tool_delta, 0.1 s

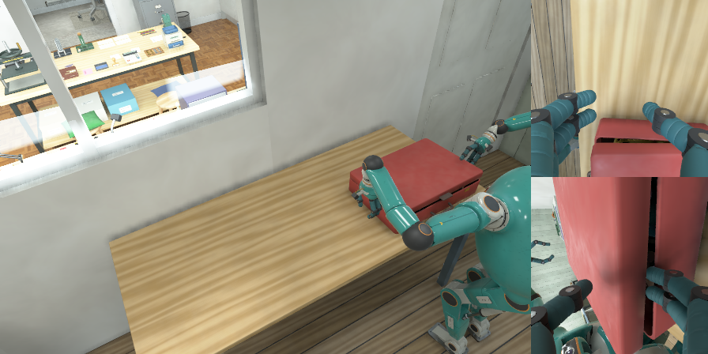R 850 1206 1352, -75 50 -43, 46 87 21, 58, tips 0 -38 145, 12 36 147, -12 37 146. L 310 1122 1010, -1 100 0, -48 0 88, 50, tips 0 34 146, 12 -33 147, -12 -33 147. Base. Camera 1334, -6 67 74, 100 9 0

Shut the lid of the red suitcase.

R500501498500500500502t500500500i500503500m500501500 L500500500500500500501t500500500i500500500m500500500
